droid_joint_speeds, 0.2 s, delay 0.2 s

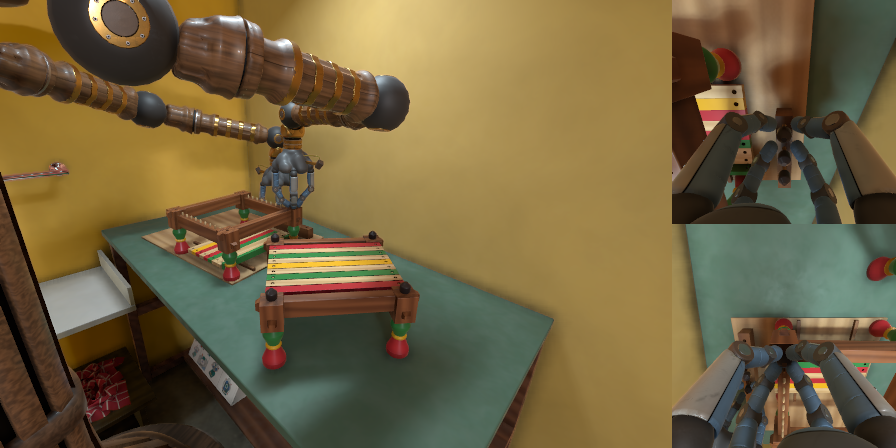R joints 32 81 -96 96 80 -85 -61, 691 -89 178, 0 0 -100, -58 82 1, 15, tips 0 -17 178, 17 0 178, 0 18 178, -17 0 178. L joints 16 74 -94 60 78 -78 -100, 820 61 84, 0 0 -100, 82 57 0, 36, tips 0 28 179, 27 0 179, 0 -28 179, -28 0 179. Torso joints 386. Base. Camera -201 -662 517, 85 39 -37, 43 -90 3

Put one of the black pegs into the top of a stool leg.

[0.00, 0.00, 0.00, 0.01, 0.00, 0.00, 0.01, 0.91, 0.000, -0.024, 0.009, 0.029, 0.000, 0.013, 0.000, 0.026, 0.013, -0.028, 0.000, 0.013, 0.01, 0.00, 0.00, 0.01, 0.00, 0.00, 0.01, 0.90, 0.000, -0.016, 0.000, -0.019, 0.000, 0.001, 0.000, 0.015, 0.001, 0.017, 0.000, 0.001, 0.001, 0.000, 0.000, 0.00]
